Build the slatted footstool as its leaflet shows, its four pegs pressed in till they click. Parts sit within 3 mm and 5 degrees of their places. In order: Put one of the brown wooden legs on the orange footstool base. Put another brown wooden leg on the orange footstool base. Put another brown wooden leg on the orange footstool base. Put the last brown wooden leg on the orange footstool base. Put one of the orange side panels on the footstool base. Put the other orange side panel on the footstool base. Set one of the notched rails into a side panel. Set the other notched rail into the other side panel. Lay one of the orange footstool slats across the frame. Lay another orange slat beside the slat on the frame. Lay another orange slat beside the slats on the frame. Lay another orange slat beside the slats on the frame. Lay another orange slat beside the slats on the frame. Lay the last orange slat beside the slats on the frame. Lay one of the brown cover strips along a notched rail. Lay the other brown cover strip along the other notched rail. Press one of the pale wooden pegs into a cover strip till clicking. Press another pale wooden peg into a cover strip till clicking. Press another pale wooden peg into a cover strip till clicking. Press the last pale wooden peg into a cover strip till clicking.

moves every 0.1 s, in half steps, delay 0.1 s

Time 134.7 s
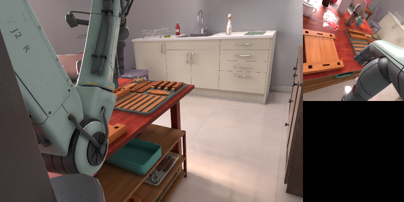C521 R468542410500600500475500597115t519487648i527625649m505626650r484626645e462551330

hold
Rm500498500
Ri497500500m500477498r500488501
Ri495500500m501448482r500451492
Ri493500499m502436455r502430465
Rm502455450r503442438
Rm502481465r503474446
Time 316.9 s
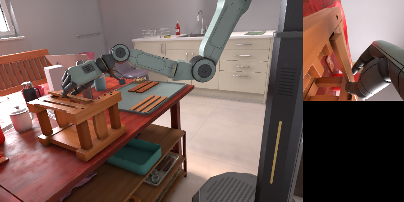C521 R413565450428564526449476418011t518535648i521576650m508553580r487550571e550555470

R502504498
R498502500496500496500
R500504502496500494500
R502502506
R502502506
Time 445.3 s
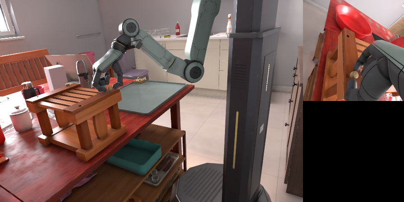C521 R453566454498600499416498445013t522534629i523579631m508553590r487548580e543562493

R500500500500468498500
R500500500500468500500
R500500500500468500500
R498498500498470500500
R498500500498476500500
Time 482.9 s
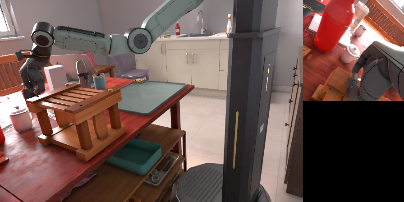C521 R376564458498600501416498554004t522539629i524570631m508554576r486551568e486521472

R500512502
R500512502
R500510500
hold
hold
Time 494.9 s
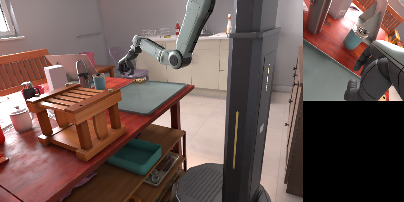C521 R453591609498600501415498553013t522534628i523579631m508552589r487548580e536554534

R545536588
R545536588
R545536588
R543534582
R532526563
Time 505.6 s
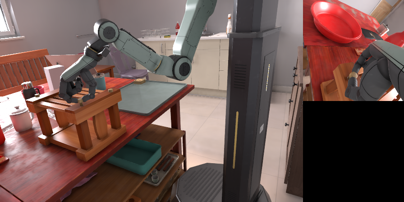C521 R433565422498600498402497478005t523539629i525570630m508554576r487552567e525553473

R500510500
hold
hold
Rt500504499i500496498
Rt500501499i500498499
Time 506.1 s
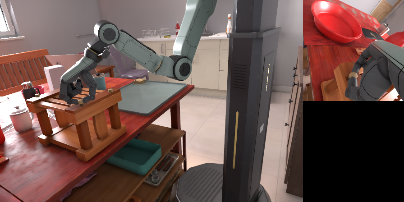C521 R433566422498600498402498478005t523539629i525570630m508554576r487552567e525553473

Rt500499500i500501500
hold
Rt500499500i500501500
Ri500501500
Rt500496500i500503500
Rt501495500i500505500
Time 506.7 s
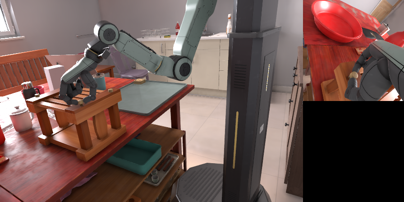C521 R433566422498600499402498478007t522537628i524572630m508554576r487552567e525553473

Rt500497500m500499502r500499502
Rt500501500i499503500m500499506r500498506
Rm500500507r500499506
R500494500m500500507r500499507
R502486500i500501500m500500507r500499506
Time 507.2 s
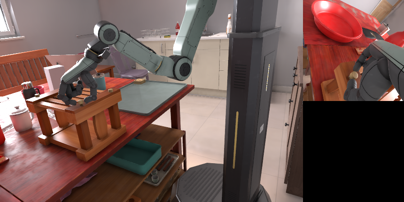C521 R433566422498600499402498478012t523534628i524577630m508553581r487550573e525553473

R500482498502500500500m500499506r500498505
R494480496
R482486495
R474498495m500500501
R480506495
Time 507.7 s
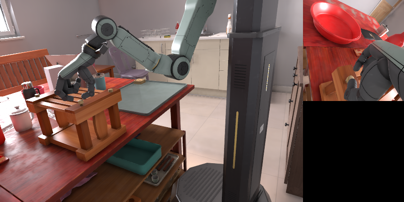C521 R432562421498600499402498478012t522535628i524578630m508553589r487548579e522551472

R490510498
R498512500
R500518500
R500522500t500499501
R500524500t500498502
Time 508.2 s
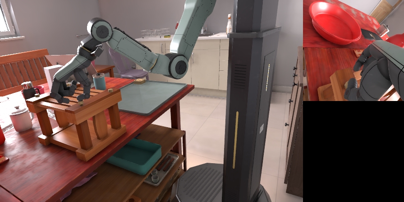C521 R429564420498600499402498478010t522536627i524578630m508553590r487548579e521550471

R502530500t500497504
R502532502
R500530502t500496505
R500526502
Rt501496505
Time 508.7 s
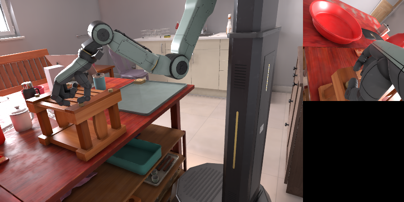C521 R429566420498600499402498478010t522536626i524578630m508553590r487548579e522551472

Rt501495506
hold
Rt501494507
hold
R500524500t501493507
R500518500
R500510502
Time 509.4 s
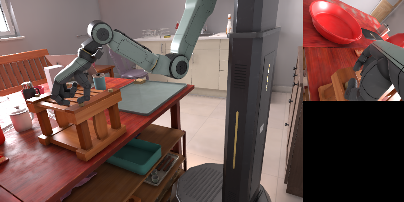C521 R429565420498600499402498478010t522536628i524578630m508553590r487548579e521551471

R502502502t501493505
R512500504t500493504
R522500505
R526502507t499495502
R526506507t500496501
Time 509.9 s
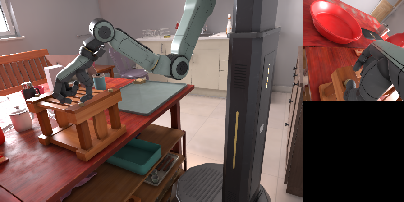C521 R431564421498600499402498478014t523532632i524578630m508553590r487548579e522551472

R516514503t500501498
R504518502t500504496
R500514500t500505496
R500508500
R500504500
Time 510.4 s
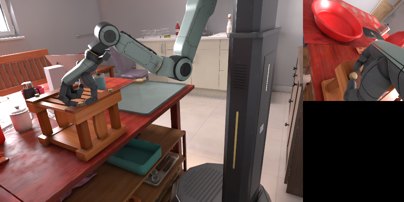C521 R434567422498600499402498478013t523533629i524578630m508553590r487548579e526553473

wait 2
Rt500502500i500497501
Rt500505500i500496501
Rt499508500i500495500
Rt499503500i500495500
Rt500496500i501495500
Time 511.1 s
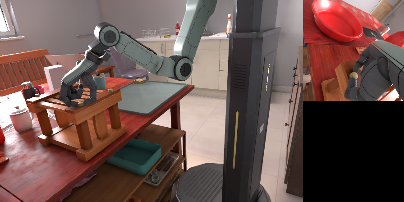C521 R434567422498600499402498478006t522538629i524574631m508553590r487548579e526553473

Rt500497499i500499499m500500499
Rt501501498i501498498m500499496r500500497
Ri500499498r500500496
Rt500503499i500497499m500500496
Rm500500496r500500497
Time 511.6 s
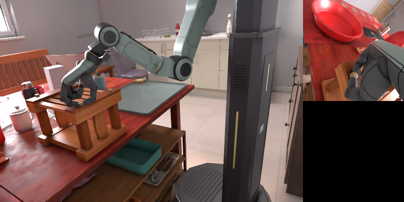C521 R434568422498600499402498478005t523538628i524572630m508552586r487548577e526553474

Rm500500496r500500497
R502496500t500503499i500497499m500500496r500500497
Rm500500496r500501497
R500496502i501496499m500501497r500501497
R500494502m500501498r500501498
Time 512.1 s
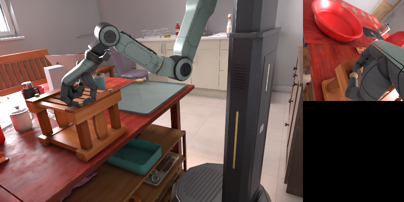C521 R434567422498600499402498478004t522539628i524571630m508552580r487549572e526553473

Rr500501498
Rt500503500i500496498r500501499
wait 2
Rt500501499i500498499
Rt500500499i501500500
Rt500499500i500501500
Rt500499500
Rt500498500i499501500
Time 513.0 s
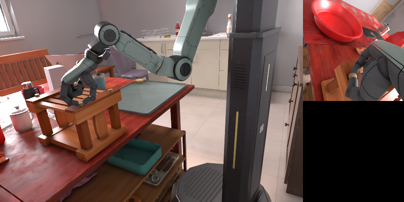C521 R434567422498600499402498478005t522539628i524572631m508553578r487550569e526553473

Rt500498500i500501500
Rt500495500i499505500
Rt500497500
Ri499505500m500500502r500499502
Rt500500501i500502500m500499506r500498506
Rm500499508r500499507
Rm500500507r500499507
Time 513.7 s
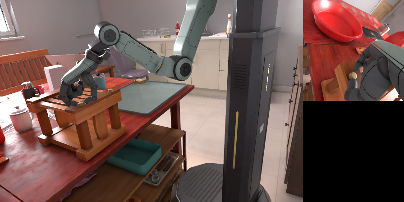C521 R434567422498600499402498478012t522535628i523578631m508553581r487549572e526553473

Rm500500505
Rr500500503
Rm500500502
R500496500r500500501
R500486500
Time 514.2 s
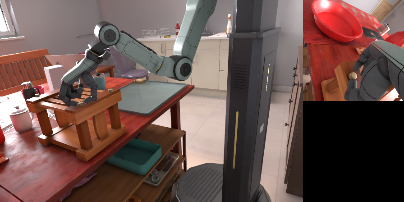C521 R434567422498600499402498478011t522535628i523578631m508552589r487549579e526553473

R506470502t500496500i499503500
R514452505t501493500i499507500
R524436509t500490500i499510499
R535428515t499489504i498511503
R541424519t496489510i497510509
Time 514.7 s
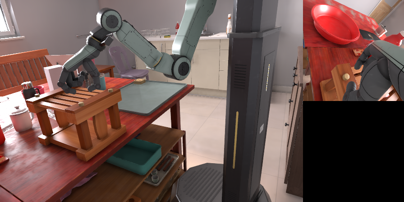C521 R438554423498600499402497478024t522526629i522587630m508552589r487548580e524552472

R543424518t497490514i498510513
R537434515t499491514i499508513
R526452511
R514472507
R506490502i500500501
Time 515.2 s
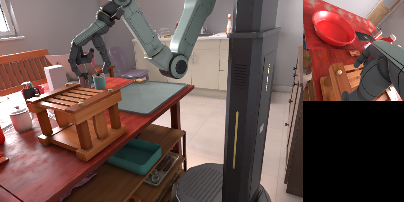C521 R447537428497600499402497478046t520511647i520601648m508552589r487548580e520549469

hold
R500500500
hold
hold
hold
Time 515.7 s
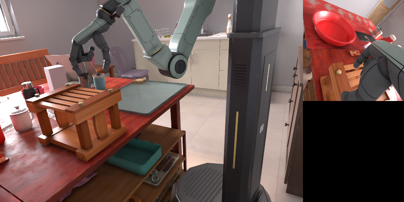C521 R448537428498600499402498478046t520512647i520601648m508552589r487548580e520549468

hold
hold
hold
hold
hold
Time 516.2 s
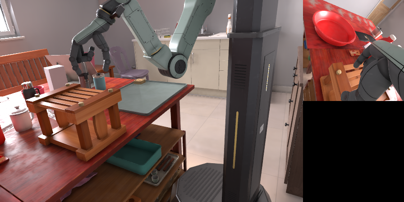C521 R448537428498600499402498478046t520512647i520601648m508552589r487548580e520549468

done
